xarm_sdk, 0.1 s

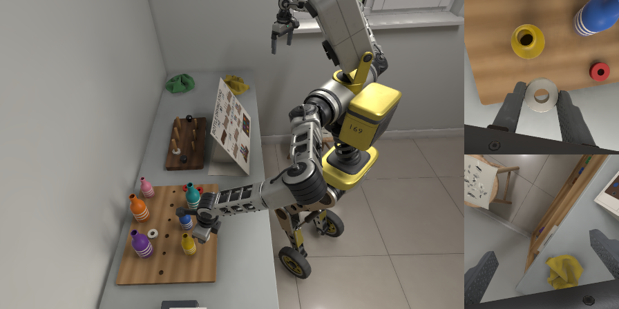R 498 -239 362, 0 0 -100, 0 100 0, 110. L 131 628 125, 19 8 -98, 40 -92 0, 38. Base. Camera -290 851 1003, 51 -46 -73, -71 -71 -5
right.set_servo_cartesian([498.3, -238.6, 362.3, -180.0, 0.0, -180.0])
right.set_gripper_position(850)
left.set_servo_cartesian([131.4, 628.0, 124.6, -179.9, -12.0, 23.4])
left.set_gripper_position(293)
base.move(0.0, 0.0, 0.0)

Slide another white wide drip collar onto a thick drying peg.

right.set_servo_cartesian([498.4, -238.6, 362.0, -180.0, 0.0, -180.0])
left.set_servo_cartesian([144.1, 628.4, 166.3, -179.9, -12.0, 24.5])
left.set_gripper_position(0)
